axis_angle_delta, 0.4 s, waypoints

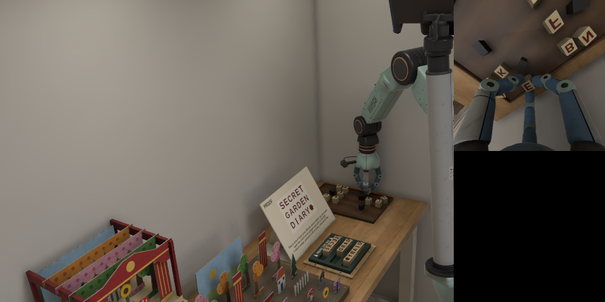R 519 -40 44, 0 0 -100, 74 -67 0, 18, tips 0 -18 146, 12 7 145, -16 10 146. Base. Camera -822 1017 943, 86 -33 -39, -40 -91 -10

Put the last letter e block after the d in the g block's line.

position: -6.7 7.9 2.2; rotation: -0.01 0.00 1.00 24.7; gripper: 0.3; thumb: 0.0 0.4 -0.1; index: -0.1 -0.1 -0.1; middle: 0.2 -0.5 -0.1
